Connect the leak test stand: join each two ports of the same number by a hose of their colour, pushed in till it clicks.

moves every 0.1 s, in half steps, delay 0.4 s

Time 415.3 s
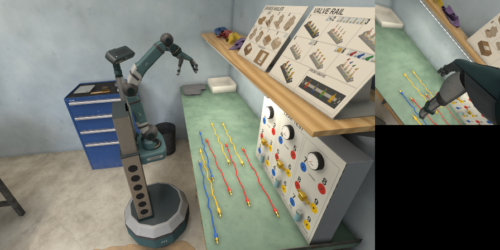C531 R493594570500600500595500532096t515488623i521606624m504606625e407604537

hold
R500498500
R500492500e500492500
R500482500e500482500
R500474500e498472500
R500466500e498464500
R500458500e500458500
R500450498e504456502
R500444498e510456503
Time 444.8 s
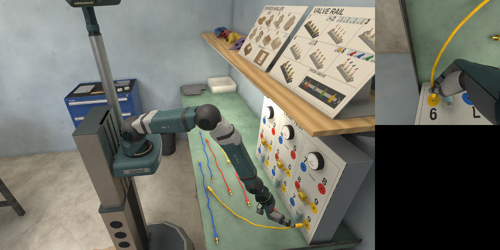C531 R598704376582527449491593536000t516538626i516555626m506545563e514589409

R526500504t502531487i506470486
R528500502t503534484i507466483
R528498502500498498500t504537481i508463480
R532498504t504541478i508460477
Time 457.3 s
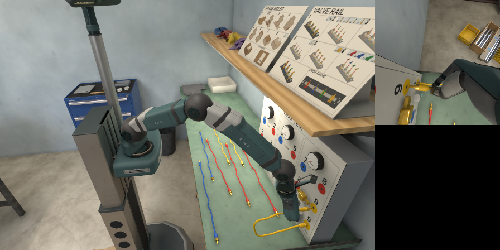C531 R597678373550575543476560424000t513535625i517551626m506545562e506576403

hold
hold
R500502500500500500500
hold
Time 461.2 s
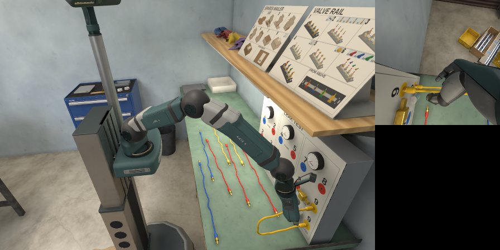C531 R594673369549576544479558422024t515519624i515574625m507542573e504572402

R408538553468436504500
R446552580468430506500
R497558592468424506500
R537554592470424504500
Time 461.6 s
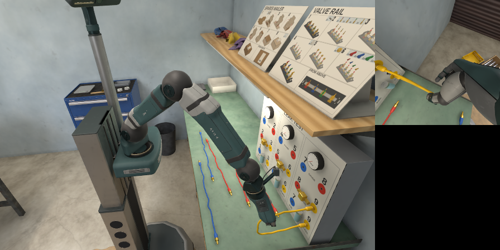C531 R564671367532585542513540409022t515521624i515573626m507543574e489555402

R566550585468424502500
R582548580468424500500
R592548578466424500500
R595550573464426499500
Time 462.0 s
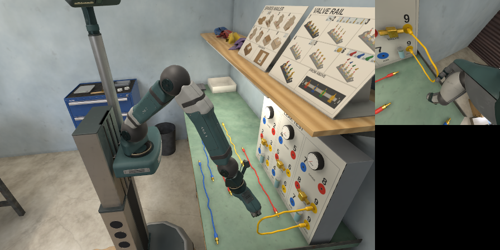C531 R555681382510594533557521421022t515521624i515573626m507543574e488552406

R593556570464428497500
R587564562464434497500
R570568549470446496500
R551566534478462496500
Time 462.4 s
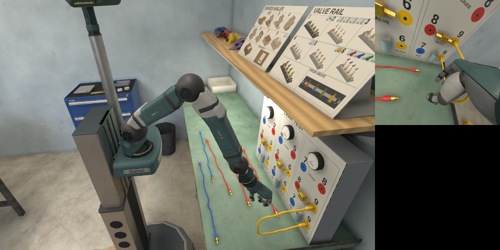C531 R571691396497599511591508458022t515521624i515573626m507543574e500561412

R528552520488480497500
R513536509
R504518504
hold
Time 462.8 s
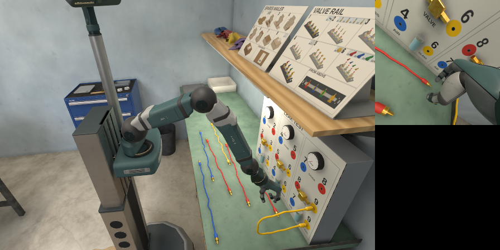C531 R586702405498599488600501496022t515521624i515573626m507543574e511575418

R500502502
hold
hold
hold
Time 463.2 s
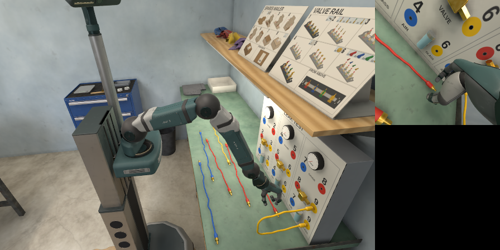C531 R590710408501598483600500505022t515521624i515573626m507543574e515583420

R508506505500498500500t500504500i500494500
R519512511
R525524518500496500500i500494500
R527536518500496500500t500504500i500494500
R519542515i500494500
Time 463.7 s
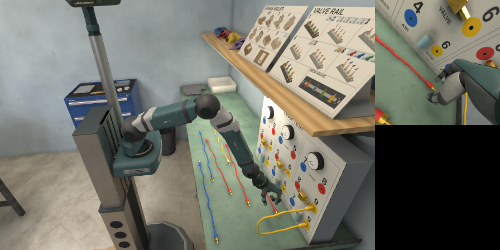C531 R590710408501599483600500505022t515521624i515573626m507543574e515583420

R511544509500498500500t499504500i500493500
R504534504t500504500i501493500
R502524502t500504500i501493500
Rt500504500i501493500
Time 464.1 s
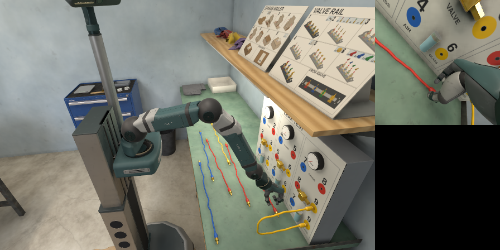C531 R595715411501598483600500508013t516526624i515565626m507543574e517589421

R498508500498498500500t500504500i501493499
R496508502494492498500t500504500
R496508502486482499500t500504500
R494508504476470498500t500505500i501494498
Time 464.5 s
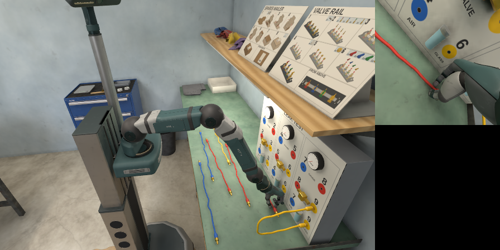C531 R596720412501598483600500508004t515530624i516557626m507543574e518595422

R494508506468462494500t500505500
R492510507463458491500t500506500
R492510505463460487500t500504499i501494499
R492512505461462483500t501508497i502489497m500500498
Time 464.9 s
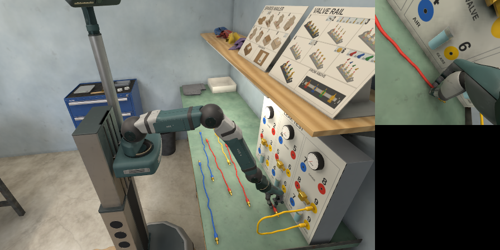C531 R596720412505597476599499517000t516534625i516554626m507543574e519595422

R494512504460464479500t501512496i503484495m500500497
R492514505460466475500m500500497
R492516505462472473500m500500497
R492516503468478476500t500515495m500500497
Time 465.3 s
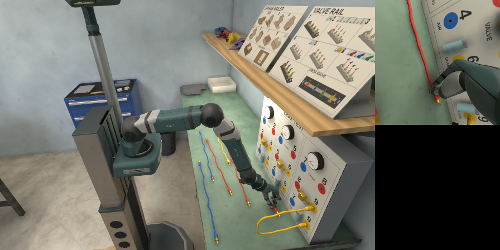C531 R596720412522587456590499544000t515535625i516555626m507543574e519595424

R494514500475486482500m500500497
R496512500485492489500m500500497
Rm500500497
R500510500m500500497
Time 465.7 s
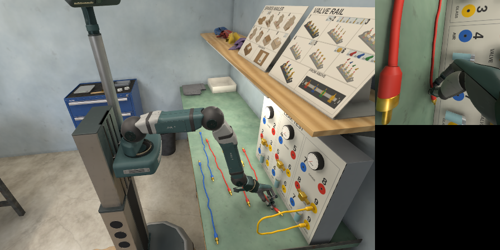C531 R595721413547567443578499563000t517533625i518552626m507543570e520600425

Rm500500497
Rm500501498
Rm500501498
R498508498t500520494i502484494m500501499
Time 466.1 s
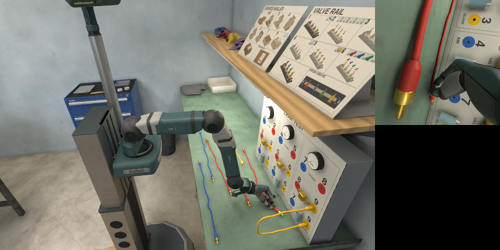C531 R595721413554558440575500567000t517533626i518551626m507543566e520604426

R488498499t501531487i504473486m500500501
R474488498498500502500t502542479i505463477m500500501
R458466497490496507500t502542478i504462476
R451442493481490511500t502536484i505468482m500501499
R455440493463478519500t502529488i505474487m500501498
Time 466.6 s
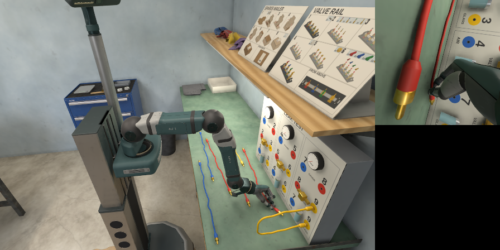C531 R595721413554558439575500567000t517533626i518551626m507544563e520603426

R465448492452468526500t502532486i506471485
R473450492446462530500t503535484i507467482
R477446492446458530500t504538481i508464479
R481444489448456530500t504541478i508462476
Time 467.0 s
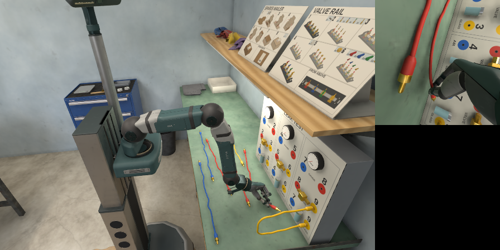C531 R588714412554557438572507569000t516534625i517552626m507545564e519594426

R487444487450454530500
R493442484452452532500
R499442482454450531500
R509444481456450531500t503538481i507464479
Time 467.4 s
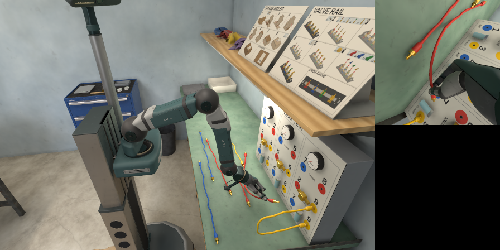C531 R582702411561544434548545575000t516534625i517552626m507545562e514579426

R521446478462452527500t503537482i507465480
R536454475475470518500t503538481i507464479
R548462474t502532486i506470484
R543480479498500502500t501525491i504477490m500500499
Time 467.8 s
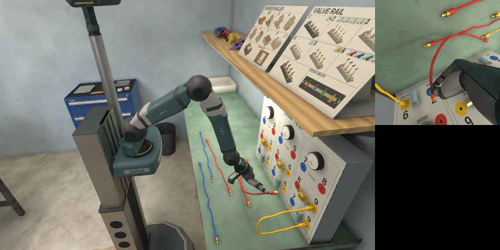C531 R581689409574537443510577563000t516535625i517552626m507545562e506566426

R529492486t501522492i504480491
R514500493
Rt501523492m500500501
Ri504479491
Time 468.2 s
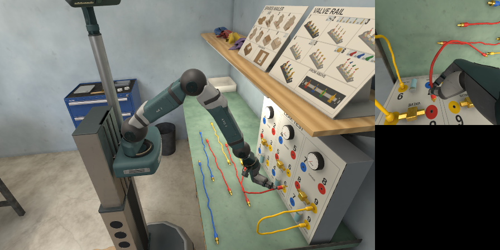C531 R587679405580538454487587548000t516535625i517552626m507545562e503561425

hold
hold
hold
R504502502502502504500
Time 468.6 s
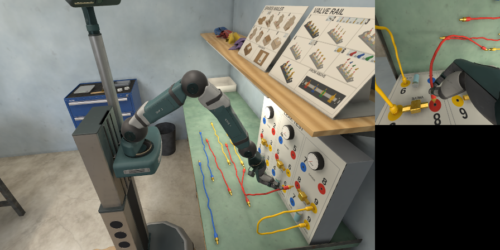C531 R591678403580538454487587548000t516535625i516553626m507545562e503562424

R510500505505504508500
R517498509507506510500
R517496509507506512500
R512498505
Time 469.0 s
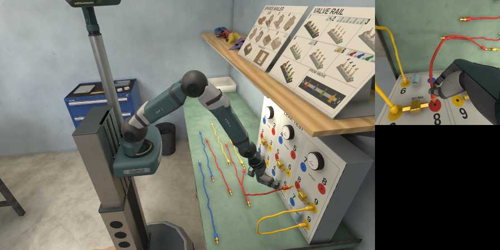C531 R591678403580538454487587548000t516535625i516553626m507545562e503562424

R508500501
hold
hold
hold
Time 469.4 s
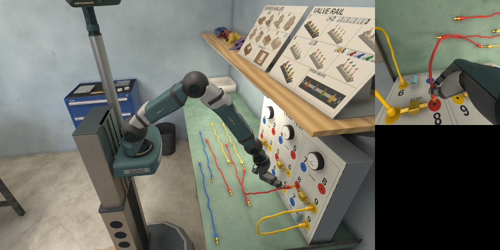C531 R594677405575546452483583552000t516535625i516553626m507545562e504563425

R502502500
R506500500
R508500499
R508502499
R508500501
R510498503
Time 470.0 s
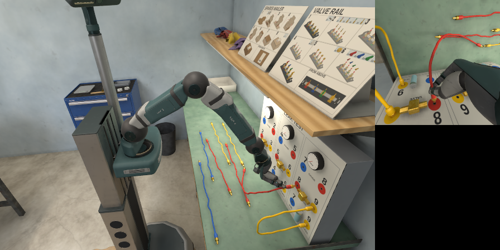C531 R595678405575546452482583553000t516535625i516553626m507545562e505563425

R512496505500498500500
R516498505
R522500504t502526490i505475489
R526500504t502529487i506471486
